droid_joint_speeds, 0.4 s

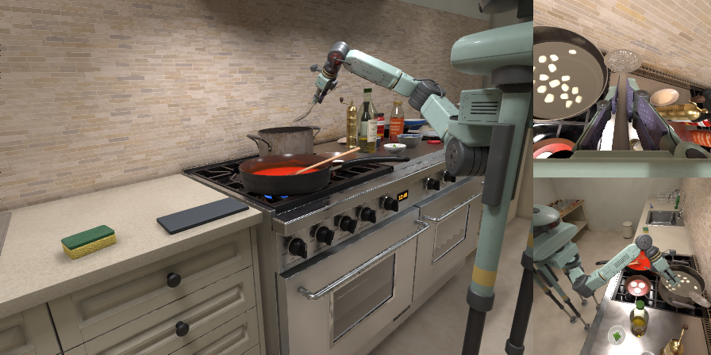R joints 40 112 -65 77 -109 88 16, 913 -16 1187, 71 -13 -69, 20 -91 38, 13. Torso joints 609. Base. Camera -186 856 1224, 85 -45 -27, -49 -87 -6

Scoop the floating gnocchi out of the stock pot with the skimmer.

[0.24, -0.19, 0.23, 0.09, 0.29, -0.20, -0.76, 1.00, 0.000, 0.000, 0.000, 0.000]
